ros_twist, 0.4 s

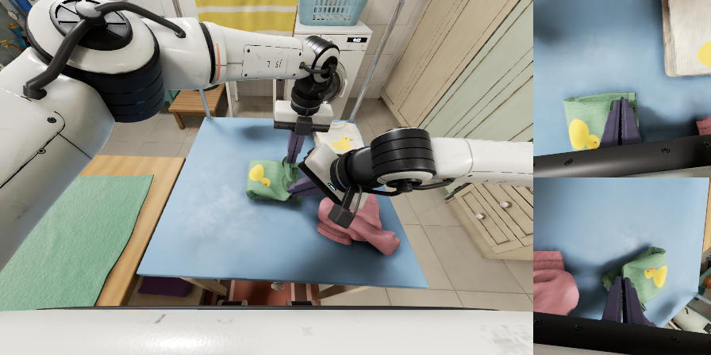R 400 -72 846, 38 38 -85, 47 71 52, 4. L 515 -73 847, 2 6 -100, -3 -100 -6, 2. Base. Head 0 52. Camera 145 0 1228, 61 0 -79, 0 -100 0

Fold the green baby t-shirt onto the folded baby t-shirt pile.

right_twist: {linear: {x: -0.001, y: -0.015, z: -0.007}, angular: {x: 0.00, y: 0.00, z: 0.00}}
right_gripper: {position: 0.009}
left_twist: {linear: {x: 0.002, y: -0.014, z: -0.010}, angular: {x: -0.04, y: 0.00, z: 0.00}}
left_gripper: {position: 0.017}
cmd_vel: {linear: {x: 0.000, y: 0.000}, angular: {z: 0.000}}
head: {pan: 0.00, tilt: 0.00}
